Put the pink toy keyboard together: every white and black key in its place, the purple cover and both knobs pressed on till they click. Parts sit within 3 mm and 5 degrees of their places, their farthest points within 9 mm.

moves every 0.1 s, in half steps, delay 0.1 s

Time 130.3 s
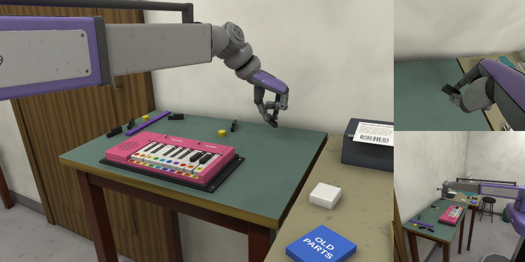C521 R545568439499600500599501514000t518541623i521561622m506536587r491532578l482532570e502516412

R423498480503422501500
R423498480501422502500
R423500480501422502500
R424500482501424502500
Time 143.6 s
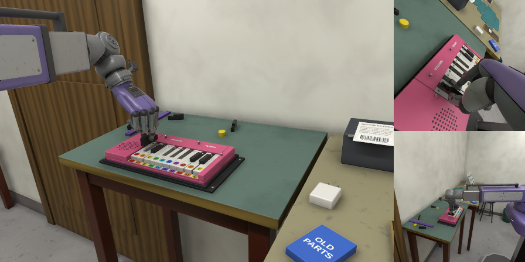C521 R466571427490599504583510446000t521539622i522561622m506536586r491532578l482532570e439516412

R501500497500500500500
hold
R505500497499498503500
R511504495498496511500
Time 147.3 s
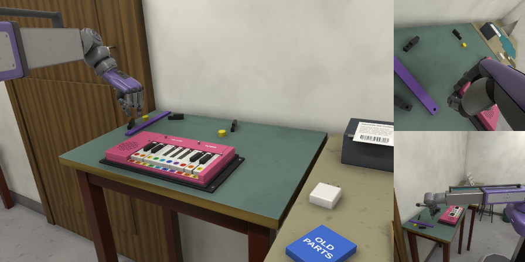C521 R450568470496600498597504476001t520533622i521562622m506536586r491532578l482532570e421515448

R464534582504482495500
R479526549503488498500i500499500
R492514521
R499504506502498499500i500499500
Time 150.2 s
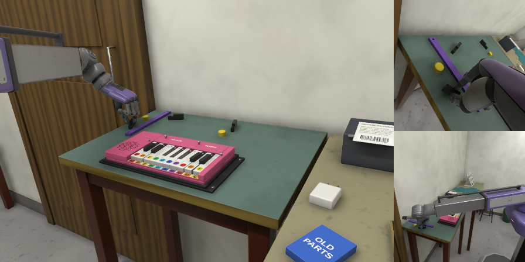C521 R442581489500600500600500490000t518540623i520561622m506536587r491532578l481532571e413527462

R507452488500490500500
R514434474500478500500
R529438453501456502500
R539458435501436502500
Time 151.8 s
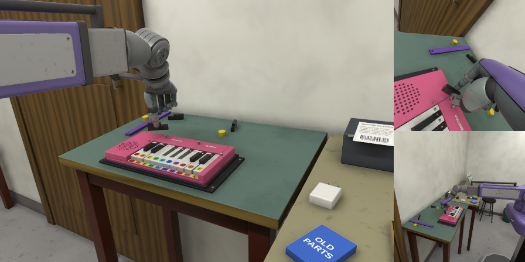C521 R474567439498600498492502600000t518540623i520561622m506536587r491532578l481532571e464514393

R549500421497418502500
R549500421497418502500
R545506426496424500500
R541514434496432500500
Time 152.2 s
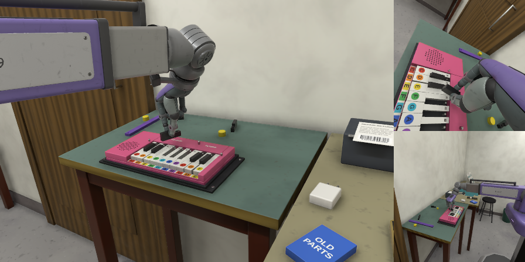C521 R484568424500600497440502580000t518540623i520561622m506536587r491532578l481532571e484514387

R528518454496452500500
R516516473496472500500
R506508487496488500500
hold
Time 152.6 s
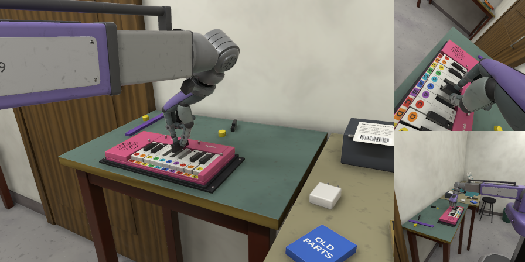C521 R489571416502600496419503559000t518540623i520561622m506536587r491532578l481532571e495517386

hold
hold
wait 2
R498500501
hold
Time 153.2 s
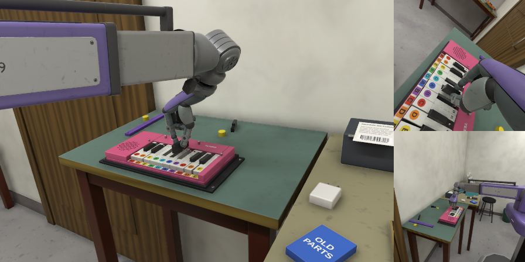C521 R489571415501600495419504559000t518540623i520561622m506536587r491532578l481532571e495517387

hold
hold
R491502501499500498500
R486506504500500496500
R487508506
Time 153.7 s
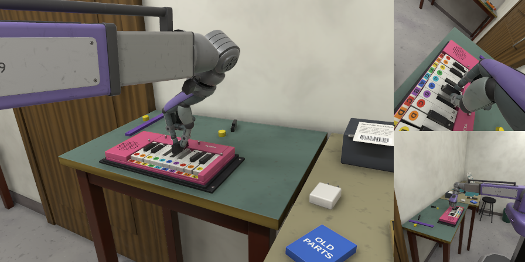C521 R489571416502600495419504559000t518540623i520561622m506536587r491532578l481532571e495517387

R495508503499500498500
R498506501
R499506498
R499506498
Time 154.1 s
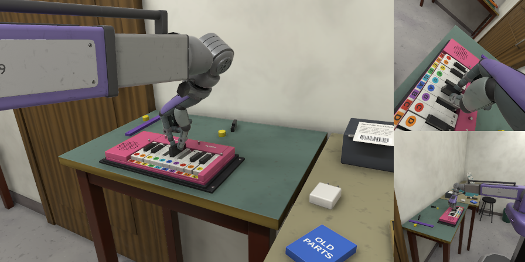C521 R487573417503600494419506559000t518540623i520561622m506536587r491532578l481532571e493519388

R502508499
hold
hold
R499498498
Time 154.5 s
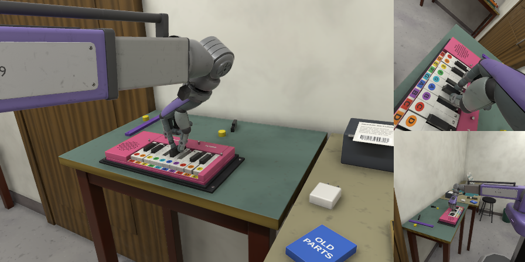C521 R487575417503600494419506559000t518540623i520561622m506536587r491532578l481532571e493520389

hold
hold
Rt502494500i499503500
Rt504494499
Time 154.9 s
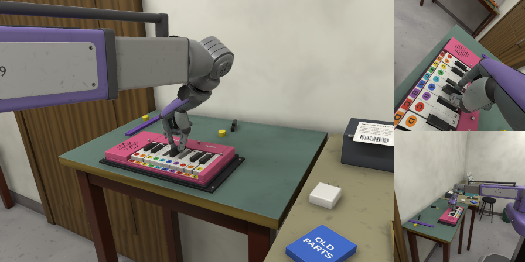C521 R487575417503600494419506559000t518540623i520561622m506536587r491532578l481532571e493520389

Rt505495499
Rt502494500i500503500
Rt498497500i501503500
Rt496499501i502504501
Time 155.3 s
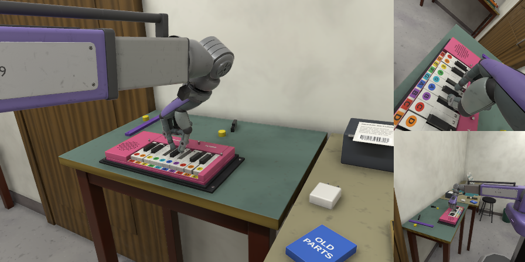C521 R487575417503600494419506559001t523534622i519564622m506536586r491532578l481532571e493520389

Ri502504501
Rt498501500
hold
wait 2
R500490507500504500500
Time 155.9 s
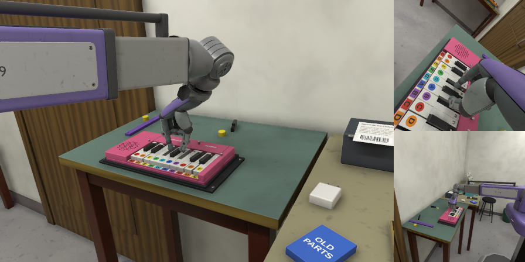C521 R487575417503600494419506559004t519534622i521569623m506536586r491532578l481532571e493520389

R498478523500510500500
R495462555503522501500
R494454587503534501500
R494466613503544501500
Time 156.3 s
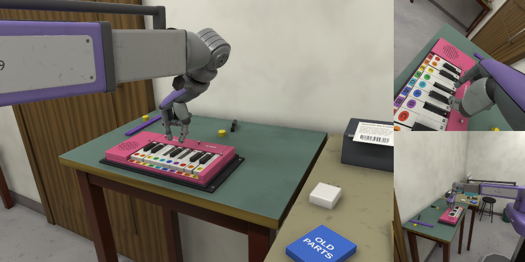C521 R487569425503600495426505567004t519534622i521569623m506536586r491532578l481532571e492517392

R492482629503550501500
R492494633504552500500
R492496636504552500500
R492498636506552498500
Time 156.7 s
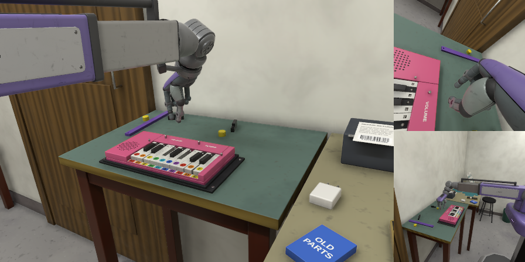C521 R485566450500600495452505588004t519534622i521569623m506536586r491532578l481532571e487513408

R490500637506554498500
R490508634506554498500
R490518634506554498500
R491532624506548498500
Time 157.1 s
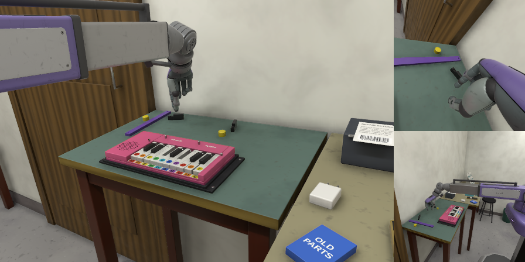C521 R483567478499600497487503599004t519534622i521569623m506536586r491532578l481532571e479514428

R490538608505542497500
R494532573505530497500
R497520540503518498500
R500508514
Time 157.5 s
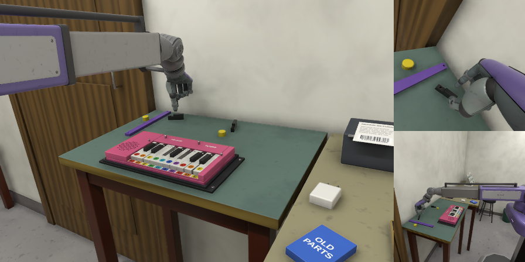C521 R481574497500600499513501599004t519534622i521569623m506536586r491532578l481532571e472520446

hold
hold
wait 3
R502498496
hold
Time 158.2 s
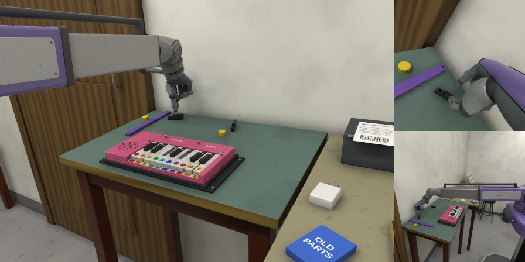C521 R481575499500600500515500599004t519534622i521569623m506536586r491532578l481532571e471522448

hold
hold
R501512497
R502526496500502500500
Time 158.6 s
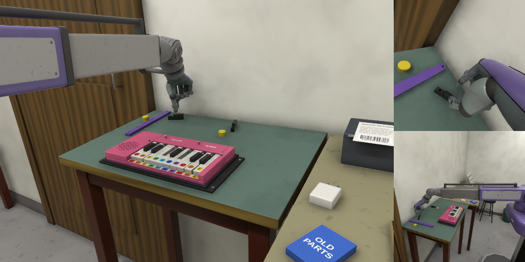C521 R482575498500600500515500599004t519534622i521569623m507536586r491532578l481532571e471522447

R502530496
R500524496
R500512496
hold
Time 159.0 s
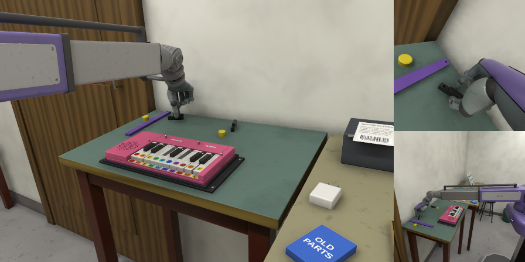C521 R482581498500600499516501599004t519534622i521569623m506536586r491532578l481532571e471527447

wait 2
Rt502508500i501497500
Ri501493499
hold
Ri500493499
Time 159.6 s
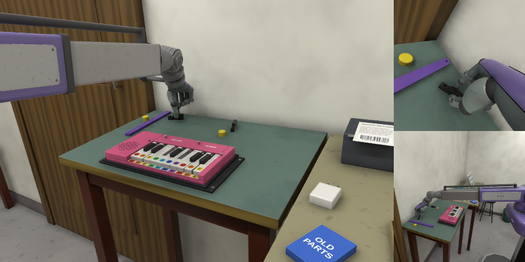C521 R482581498500600500516500599000t520539622i522566623m506536586r491532578l481532571e471527447

Rt500501499i500493498
Rt500500499
Rt500499499
Rt501502499
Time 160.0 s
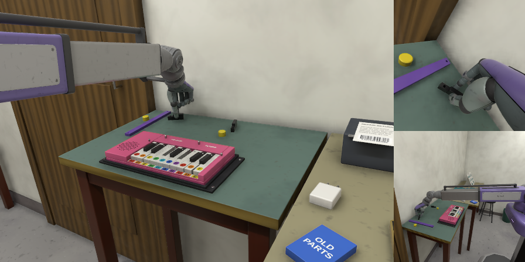C521 R482581498500600500516500599000t520538623i522561622m507536586r491532578l481532571e471527447

Rt502506498
Rt502510497
hold
hold
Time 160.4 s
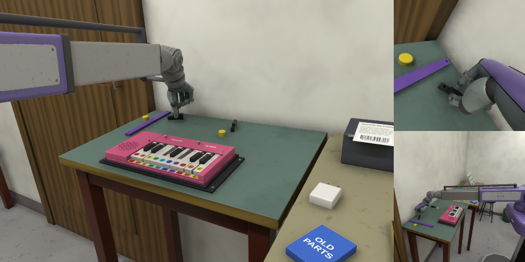C521 R482581498500600500516500599000t521539622i522561622m506536586r491532578l481532571e471527447

R502488499
R501476497500502500500t499501500
R499452484500510500500t498502500
R498436468500522500500t499502499
